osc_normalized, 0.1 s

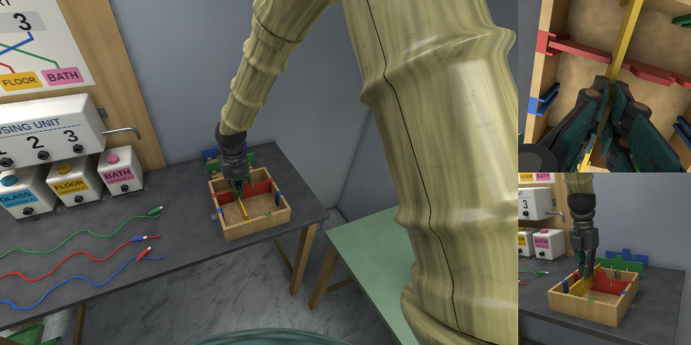R 682 -21 879, -1 0 -100, 21 -98 0, 5. Camera 133 -13 1460, 73 -11 -67, -15 -99 0

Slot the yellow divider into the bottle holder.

[0.001, -0.002, -0.032, 0.000, 0.000, 0.000, 1.00]
